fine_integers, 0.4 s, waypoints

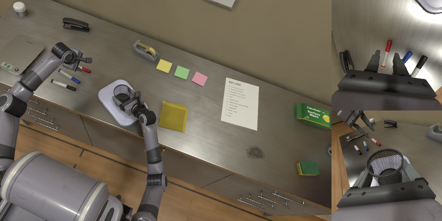R 603 47 76, 49 80 -35, 85 -53 -1, 79. L 670 302 91, 41 -2 -91, -91 -2 -41, 38. Camera 87 -186 1089, 46 0 -89, 32 -93 16
60349,4743,7646,-19297,-10683,-13284,7900,67011,30206,9136,-20124,19837,-4464,3808

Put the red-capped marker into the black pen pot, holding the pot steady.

60258,4750,7544,-19293,-10683,-13286,7431,68699,29536,4047,-19785,20399,-4431,1976
